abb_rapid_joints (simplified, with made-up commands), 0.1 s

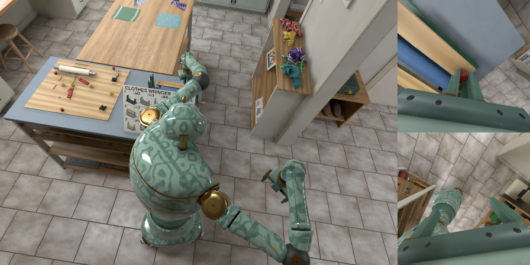R joints 125 76 -92 128 160 -133 103, 341 -332 273, 0 0 -100, 0 -100 0, 110. L joints 111 2 114 78 -85 -84 27, 477 530 115, 0 -1 -100, 97 -25 0, 17. Torso joints 329. Base. Camera -188 -340 1219, 38 39 -84, 80 -59 9
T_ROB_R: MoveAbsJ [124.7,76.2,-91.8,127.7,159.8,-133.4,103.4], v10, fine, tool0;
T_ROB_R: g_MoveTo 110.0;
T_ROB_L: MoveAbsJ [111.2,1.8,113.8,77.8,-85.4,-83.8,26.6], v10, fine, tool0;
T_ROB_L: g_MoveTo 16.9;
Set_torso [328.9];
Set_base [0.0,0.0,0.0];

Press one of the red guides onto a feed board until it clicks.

T_ROB_L: MoveAbsJ [110.6,1.8,114.0,77.7,-85.1,-83.4,26.3], v40, fine, tool0;
T_ROB_L: g_MoveTo 0.1;
Set_base [0.2,-0.2,0.0];
